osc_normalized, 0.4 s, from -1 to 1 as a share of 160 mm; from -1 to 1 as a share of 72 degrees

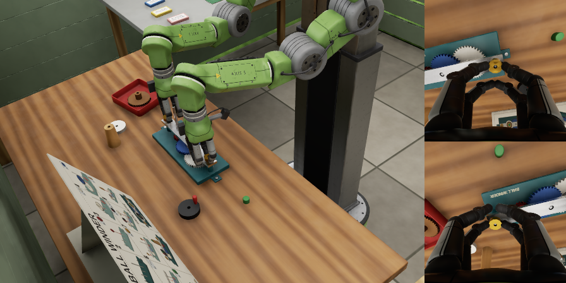R 465 -103 922, 0 0 -100, 23 97 0, 4, tips 18 -12 144, 18 8 143, -18 18 146, -18 -18 147. L 498 116 922, 0 0 -100, 23 97 0, 18, tips 18 17 147, 18 -17 146, -18 -6 142, -18 5 142. Base. Camera 903 921 1780, -36 -65 -67, -83 56 -10

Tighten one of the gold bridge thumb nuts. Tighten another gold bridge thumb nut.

[0.002, 0.010, 0.003, -0.001, 0.000, -0.078, 0.57, 0.000, -0.043, 0.006, 0.000, 0.044, 0.006, 0.000, 0.059, 0.010, 0.000, -0.062, 0.013, -0.005, -0.008, -0.005, -0.003, -0.004, -0.069, 0.68, 0.002, 0.119, 0.046, 0.000, -0.160, 0.069, 0.000, -0.072, 0.034, 0.000, 0.072, 0.033, 0.000, 0.000, 0.000]
